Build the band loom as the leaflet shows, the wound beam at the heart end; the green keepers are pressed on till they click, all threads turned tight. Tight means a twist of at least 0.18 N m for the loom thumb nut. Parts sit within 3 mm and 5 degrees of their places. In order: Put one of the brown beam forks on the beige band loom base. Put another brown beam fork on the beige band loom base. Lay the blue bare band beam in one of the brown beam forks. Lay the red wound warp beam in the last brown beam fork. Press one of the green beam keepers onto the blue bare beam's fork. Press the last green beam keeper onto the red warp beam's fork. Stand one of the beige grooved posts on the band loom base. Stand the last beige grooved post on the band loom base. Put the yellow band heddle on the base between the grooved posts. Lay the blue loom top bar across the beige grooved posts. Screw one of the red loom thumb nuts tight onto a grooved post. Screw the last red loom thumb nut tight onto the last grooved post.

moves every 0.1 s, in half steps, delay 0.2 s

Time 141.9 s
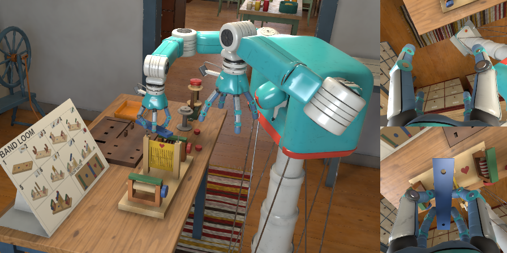C527 R480669574500600500599500511040t500473622i526500622m500526622r473500622e499614643 L532621500500600500478500598126t500573623i573500623m500427623r427500623e577586448

R512494499500464500500
R510496499500468500500
R506500499500476500500
R504506500500486500500
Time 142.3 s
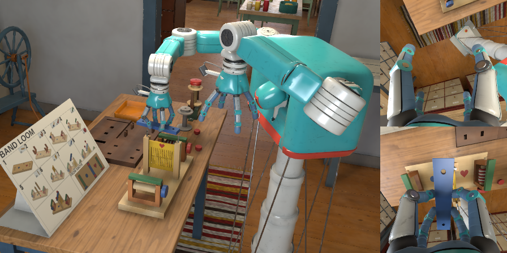C527 R484668574500600500592500539040t500473622i526500622m500526622r473500622e499614644 L532621500500600500478500598126t500573623i573500623m500427623r427500623e577586448

R500512500500494500500
R498512500
R496510500
R496506500
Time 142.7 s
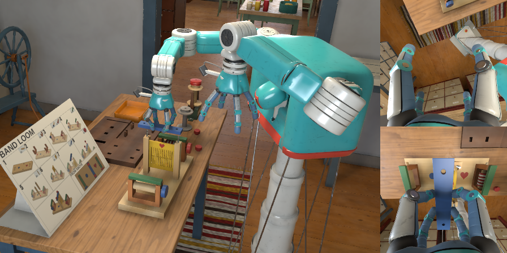C527 R485669573500600500587500550040t500473622i526500622m500526622r473500622e499615644 L532621500500600500478500598126t500573623i573500623m500427623r427500623e576586448

R496504500
hold
hold
R498500502
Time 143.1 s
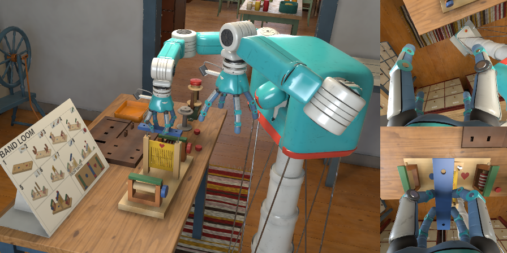C527 R485671573500600500587500550040t500473622i526500622m500526622r473500622e499616643 L532621500500600500478500598126t500573623i573500623m500427623r427500623e576586448

hold
hold
hold
hold
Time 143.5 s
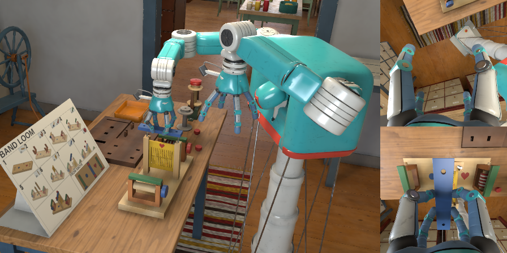C527 R485671573500600500587500550040t500473622i526500622m500526622r473500622e499616644 L532621500500600500478500598126t500573623i573500623m500427623r427500623e576586448

R494498501
R492498499
hold
R496498500
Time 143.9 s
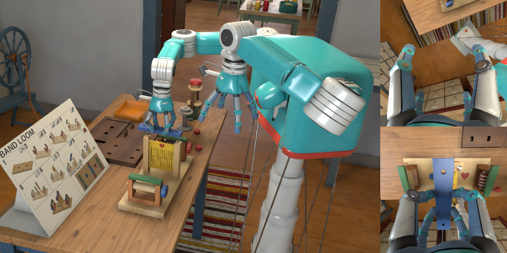C527 R485671573500600500587500550040t500473622i526500622m500526622r473500622e499616644 L532621500500600500478500598126t500573623i573500623m500427623r427500623e576586448

hold
hold
R504502522
R510506541e498496546
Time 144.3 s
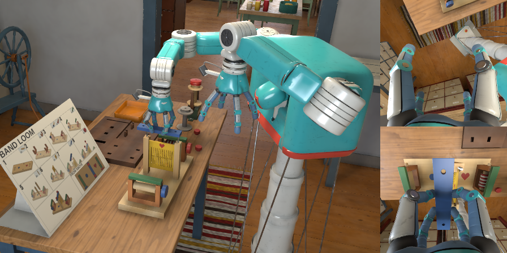C527 R484671573500600500587500550040t500473622i526500622m500526622r473500622e499616643 L532621500500600500478500598126t500573623i573500623m500427623r427500623e576586448

R508512543e498498546 Le506498497
R505520534500498500500
R504524518
R498516504
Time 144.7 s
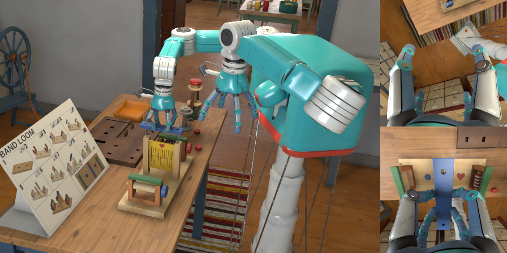C527 R486672579499600500587501550040t500473622i526500622m500526622r473500622e499616650 L532621500500600500478500598126t500573623i573500623m500427623r427500623e576585448

R498516500
R496514500
hold
hold
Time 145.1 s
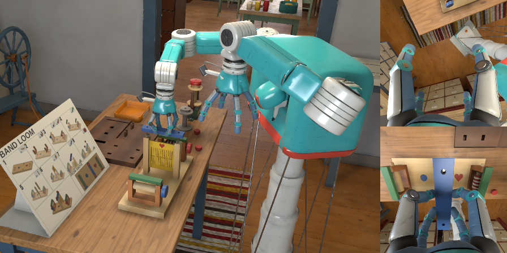C527 R487677581500600500586500550040t500473622i526500622m500526622r473500622e499618652 L532621500500600500478500598126t500573623i573500623m500427623r427500623e576586448

hold
R498512500
R498524502
R496526502
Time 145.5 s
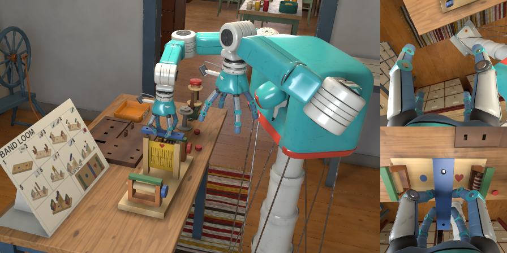C527 R487678581499600500586500550040t500473622i526500622m500526622r473500622e499619652 L532621500500600500478500598126t500573623i573500623m500427623r427500623e576586448

R496520502
hold
R498502500
Rt500513495i481499492m499480491
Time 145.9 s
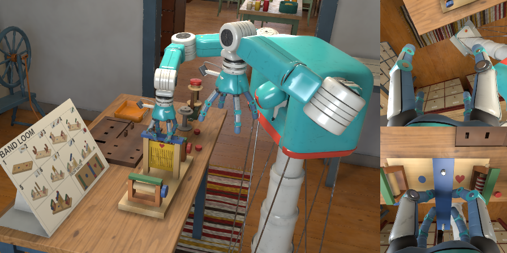C527 R487683582500600500586500550040t500473622i526500622m500526622r473500622e500622652 L532621500500600500478500598126t500573623i573500623m500427623r427500623e576586448

hold
Rt500510496i485500494m500485494r515500495
Rt500503499i495500499m500495499r505500499
Rt500499500i501500500m500501500r499500500
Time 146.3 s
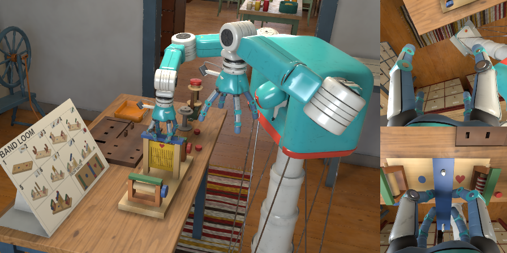C527 R487683581499600500586501550040t500473622i526500622m500526622r473500622e500622652 L532621500500600500478500598126t500573623i573500623m500427623r427500623e576586448

Rt500498500i502500500m500502500r498500500
Rt500497500i503500500m500503500r497500500
Rt500496500i503500500m500503500r496500500
Rt500493500i507500500m500507500r493500500
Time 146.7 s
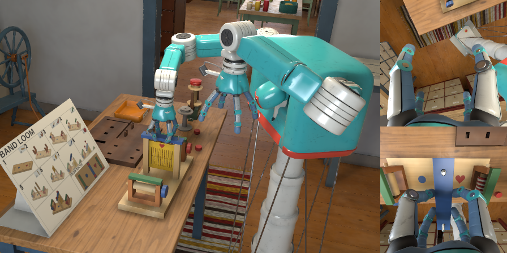C527 R487683581499600500586501550043t500472622i528500623m500528623r472500623e500622652 L532621500500600500478500598126t500573623i573500623m500427623r427500623e576586448

hold
hold
hold
R496496500t500500501
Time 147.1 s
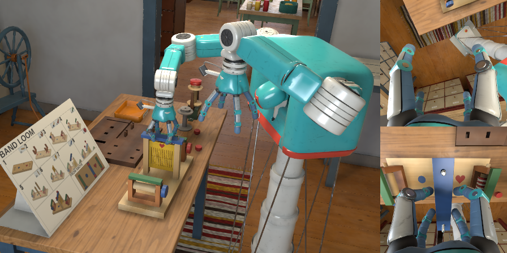C527 R487684582500600500586500550056t500465622i534500623m500534623r465500623e500622652 L532621500500600500478500598126t500573623i573500623m500427623r427500623e576586448

R496486500 L498498500
R498472502
R508456517
R517448534i500500501 L496498502
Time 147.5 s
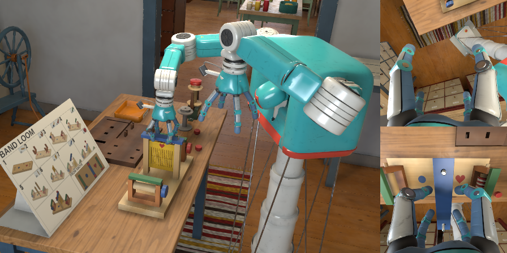C527 R487682581500600500586500550059t500464623i536500623m500536623r464500623e500621652 L532621500500600500478500598126t500573623i573500623m500427623r427500623e576586448

R532462561500498500500
R544484580
R549512588500498498500
R549534588500496498500
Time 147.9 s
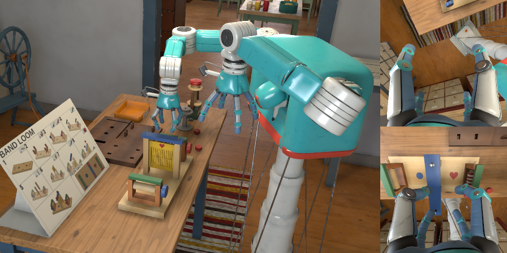C527 R492673589499600500586501551059t500464623i537500623m500536623r464500623e500616660 L532621500500600500478500598126t500573623i573500623m500427623r427500623e577586448

R546546586
R546548584500498498500
R544550582502498498500e536506577
R542552580502498500500
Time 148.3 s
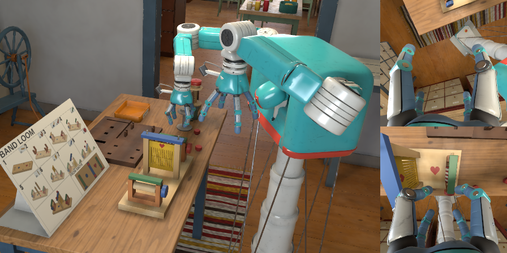C527 R502678605499600500585501553059t500464623i536500623m500536623r464500623e505619679 L532621500500600500478500598126t500573623i573500623m500427623r427500623e577586448

R537558571500498500500
R532564559500498498500
R527570552
R525570546500498500500
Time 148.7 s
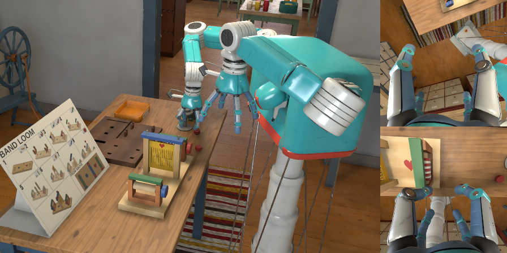C527 R513691624499600500584501554059t500464623i536500623m500536623r464500623e513621695 L532621500500600500478500598126t500573623i573500623m500427623r427500623e576587448

R523570546
R522568544500498500500
R517554534
R510538523
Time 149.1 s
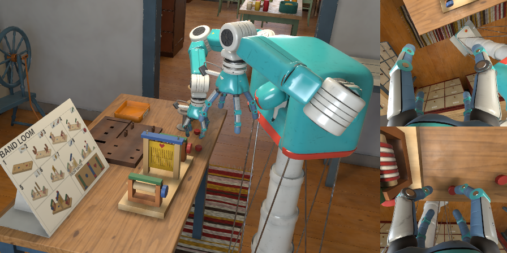C527 R519706635500600500584500555059t500464623i536500623m500536623r464500623e520628702 L532621500500600500478500598126t500573623i573500623m500427623r427500623e576587448

R503520514
R501508508
R498502504
hold
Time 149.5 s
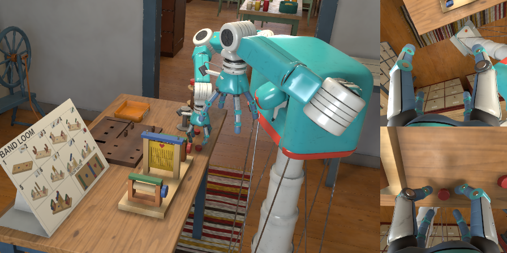C527 R523715640500600500583500555059t500464623i536500623m500536623r464500623e524631705 L532621500500600500478500598126t500573623i573500623m500427623r427500623e576587448

hold
R500512500t500505500i494500500m500496501r505500501
R504526500r505500501
R504532500t500505500m500496500r505500500
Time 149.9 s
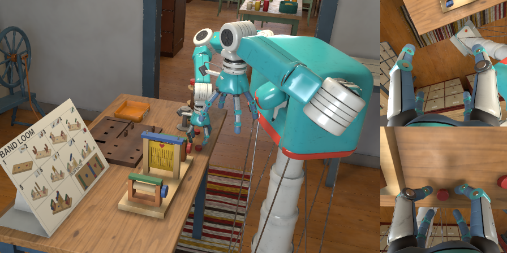C527 R523716641500600500583500555059t500464623i536500623m500536623r464500623e524631706 L532621500500600500478500598126t500573623i573500623m500427623r427500623e576587448

R502530500t500505500i495500500m500494500r506500500
R498526500t500504499i494500498m500494498r506500498
R498524502t500515495i479500492m500479493r522500492
R498514502500498500500t500504499i495500499m500495499r505500499
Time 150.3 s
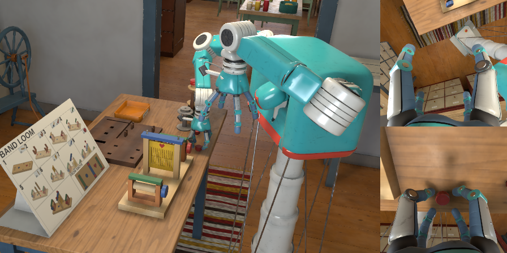C527 R524722640500600500583500555049t500470623i530500623m500532623r469500624e525636704 L532621500500600500478500598126t500573623i573500623m500427623r427500623e576587448

Rt500511497i485500495m500485495r515500495
Rt500493502i509500503m500508503r491500503
Rt500493502i511500503m500508503r490500503
Rt500491503i513500504m500511504r488500504
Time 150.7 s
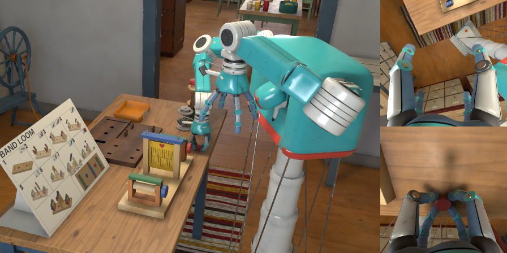C527 R524725640500600500583500556028t500478621i520500621m500520620r480500621e525638704 L532621500500600500478500598126t500573623i573500623m500427623r427500623e576587448

Rt500501501i500500502m500500502r500500502
Rt500510500i490500500m500496500r507500500
Rt500506499i490500499m500494499r508500499
Rt500506500i492500499m500494500r508500499
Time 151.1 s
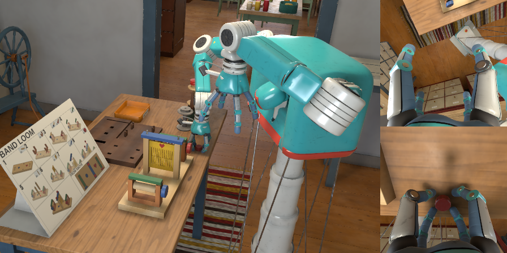C527 R524725640500600500583500556042t500472624i530500624m500527624r471500624e525638704 L532621500500600500478500598126t500573623i573500623m500427623r427500623e576587448

Rt500504500i495500499m500495500r506500499
Rm500495500
Rt500510495i484500493m500485493r515500493
Rt500519488i471500481m500472482r529500481
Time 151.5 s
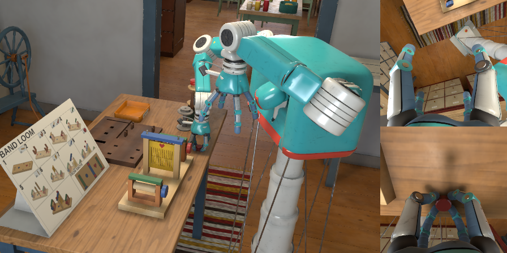C527 R524725640500600500583500556028t500480623i520500623m500521623r479500623e525637704 L532621500500600500478500598126t500573623i573500623m500427623r427500623e576587448

Rt500521487i469500479m500471480r531500479
R498494500t500517490i474500483m500475484r526500484
R498486500r526500484
R491466495i474500483
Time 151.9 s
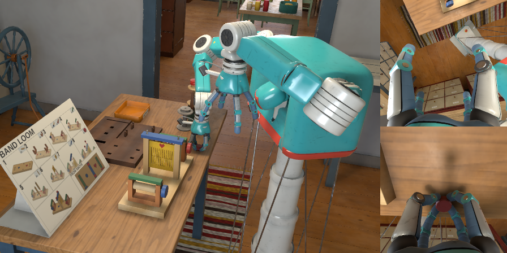C527 R524725640500600500583500556021t500483622i517500622m500518622r482500622e525637704 L532621500500600500478500598126t500573623i573500623m500427623r427500623e576587448

R485444487t500517490i473500483m500475484r527500483
R473428474500496500500
R464420463500492500500
R460418458500492498500
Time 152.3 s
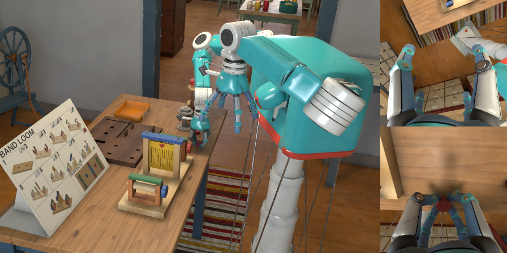C527 R523718639500600500583500556021t500483622i517500622m500518622r482500622e523634704 L532621500500600500478500598126t500573623i573500623m500427623r427500623e576587448

R458418456500494498500
R455420454500494500500
R453422450500492500500
R446432445500490500500
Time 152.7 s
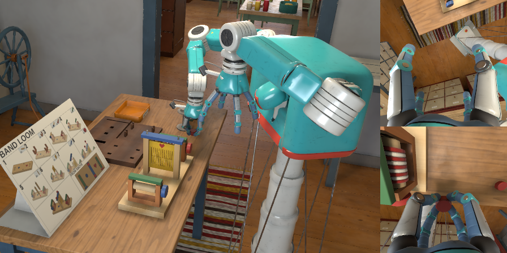C527 R516703631500600500580500560021t500483622i517500622m500518622r482500622e517625699 L532621500500600500478500598126t500573623i573500623m500427623r427500623e576587448

R442444439500490500500
R440452438500490498500
R438454436500490500500
R436454436500488500500
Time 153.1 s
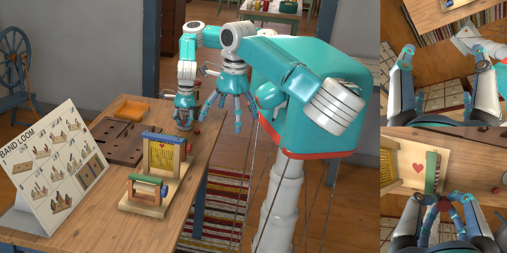C527 R504686618500600500575500566021t500483622i517500622m500518622r482500622e509619688 L532621500500600500478500598126t500573623i573500623m500427623r427500623e576587448

R436454436500488500500
R435454434500490500500
R437458434500490500500
R438462436498490500500
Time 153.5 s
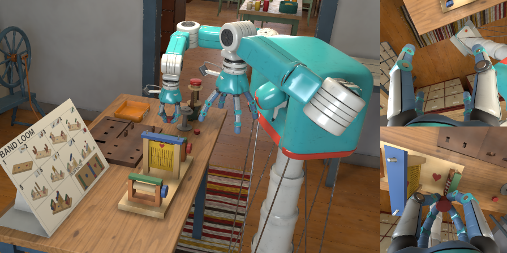C527 R492677606500600500570500571021t500483622i517500622m500518622r482500622e503615674 L532621500500600500478500598126t500573623i573500623m500427623r427500623e576587448

R440470440498490502500
R451484454500492502500
R467496471500494500500
R483506488
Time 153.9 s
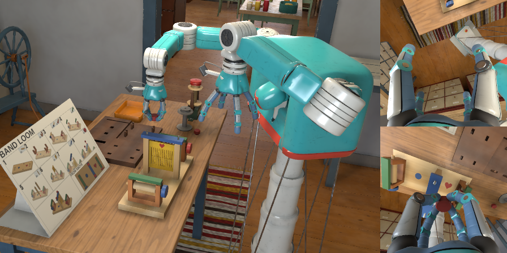C527 R477668589500600500564500577021t500483622i517500622m500518622r482500622e499613657 L532621500500600500478500598126t500573623i573500623m500427623r427500623e576587448

R494510497
R496510502
R496508502
R496506500
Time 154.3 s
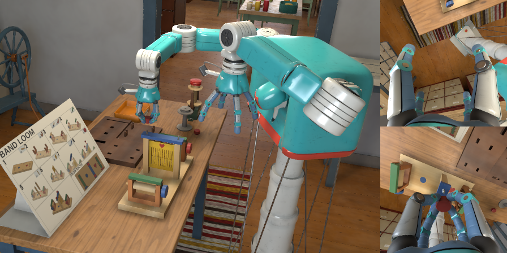C527 R473669585500600500562500579021t500483622i517500622m500518622r482500622e499613652 L532621500500600500478500598126t500573623i573500623m500427623r427500623e576587448

R496504500
hold
hold
hold
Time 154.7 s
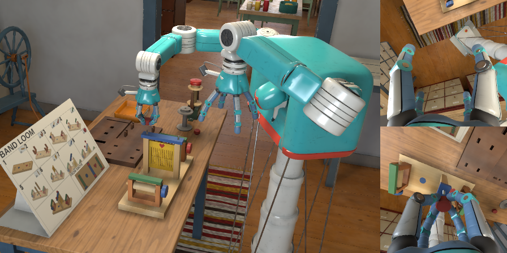C527 R473670585500600500562500579021t500483622i517500622m500518622r482500622e499614652 L532621500500600500478500598126t500573623i573500623m500427623r427500623e576587448

R496508502
R496516502
R496522500
R496522500i473500482e500502502
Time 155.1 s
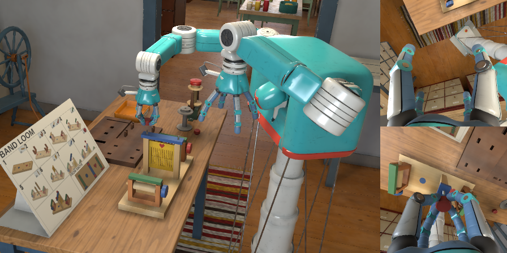C527 R473671585500600500562500579021t500483622i517500622m500518622r482500622e499615652 L532621500500600500478500598126t500573623i573500623m500427623r427500623e576587448

R498520500
R498516500
R498514502
R496508502
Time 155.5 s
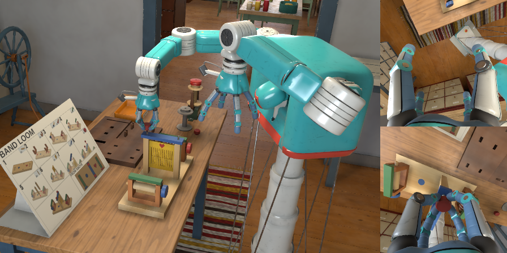C527 R473676585500600500562500579021t500483622i517500622m500518622r482500622e499616651 L532621500500600500478500598126t500573623i573500623m500427623r427500623e576586448

R496504500
R496502500
hold
hold
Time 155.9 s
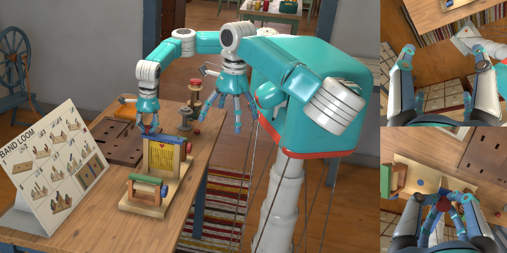C527 R473678585500600500562500579021t500483622i517500622m500518622r482500622e499617651 L532621500500600500478500598126t500573623i573500623m500427623r427500623e576586448

R496506502
R496514500500504500500
R496512500500524500500
R498510502500548498500i472500481
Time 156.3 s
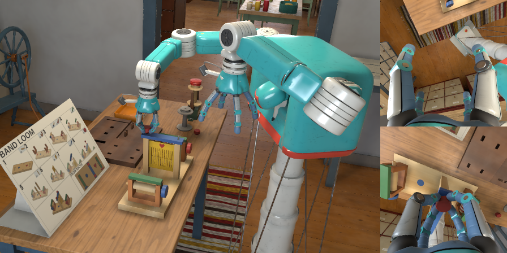C527 R473679585500600500562500579021t500483622i517500622m500518622r482500622e499618651 L532621500500600500478500598126t500573623i573500623m500427623r427500623e576586448

R496510502500574498500t500518489i471500480m500473483r529500481
R496510502500594500500
R498510502500602500500t500519488m500472482
R498510502500606498500i470500479r530500480e501502506
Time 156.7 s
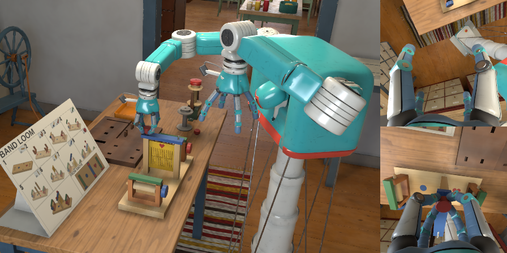C527 R473679585500600500584500554021t500483622i516500622m500518622r482500622e499619651 L532621500500600500478500598126t500573623i573500623m500427623r427500623e576586448

R496510502500606498500i470500478m500471481r530500479e500500504
R496510502500606498500t500520487i469500477m500471480r531500478e501502506
R496510502500606500500i468500477m500470479r532500478
R496510502500604500500t500521487i468500476m500469478r533500477
